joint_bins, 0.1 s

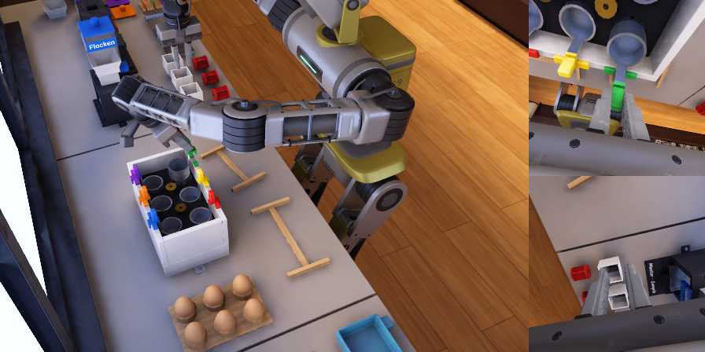R joints 126 90 -115 127 -83 98 -52, 308 -361 220, 0 0 -100, 100 0 0, 22. L joints 97 -5 -104 56 -50 98 59, 403 -59 198, -50 0 -87, 0 -100 0, 15. Torso joints 406. Base. Camera 629 900 1070, -29 -64 -71, -91 41 0

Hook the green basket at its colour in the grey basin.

128 128 128 128 128 128 128 51 128 128 128 128 128 128 128 1 128 128 128 128
